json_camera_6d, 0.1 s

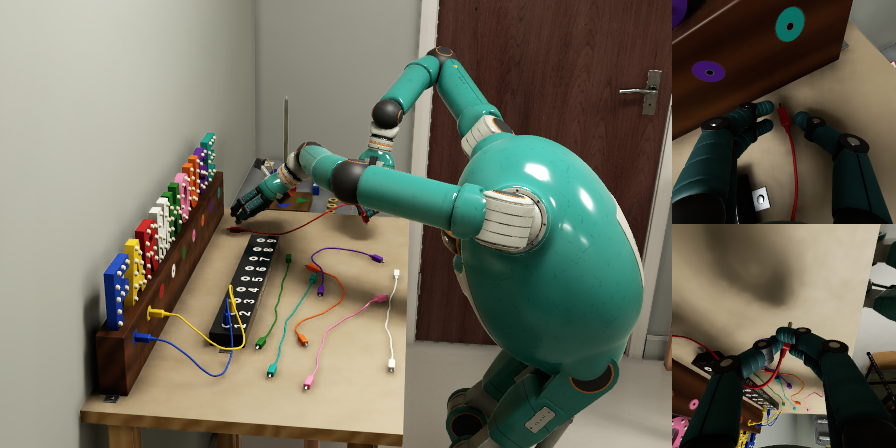R 71 -33 2191, -22 97 10, 94 23 -25, 0, tips 0 -9 145, 12 0 143, -12 12 148. L -228 -21 2231, -73 59 36, 43 -3 90, 22, tips 0 20 145, 12 -19 147, -12 -20 147. Base. Camera 1744, 3 -92 -39
{"right": {"position": [0.071, -0.033, 2.191], "rotation": [0.267, -0.041, 0.963, 0.939, 0.235, -0.250], "gripper": 0.000, "thumb": [0.000, -0.009, 0.145], "index": [0.012, 0.000, 0.143], "middle": [-0.012, 0.012, 0.148]}, "left": {"position": [-0.228, -0.021, 2.231], "rotation": [-0.539, -0.810, 0.231, 0.429, -0.027, 0.903], "gripper": 0.022, "thumb": [0.000, 0.020, 0.145], "index": [0.012, -0.019, 0.147], "middle": [-0.012, -0.020, 0.147]}, "base": [0.000, 0.000, 0.000]}

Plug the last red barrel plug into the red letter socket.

{"right": {"position": [0.071, -0.033, 2.191], "rotation": [0.268, -0.041, 0.963, 0.939, 0.234, -0.251], "gripper": 0.000, "thumb": [0.000, 0.002, 0.140], "index": [0.012, -0.002, 0.142], "middle": [-0.012, -0.006, 0.140]}, "left": {"position": [-0.231, -0.007, 2.235], "rotation": [-0.538, -0.811, 0.232, 0.429, -0.026, 0.903], "gripper": 0.022, "thumb": [0.000, 0.020, 0.145], "index": [0.012, -0.019, 0.147], "middle": [-0.012, -0.020, 0.147]}, "base": [0.000, 0.000, 0.000]}
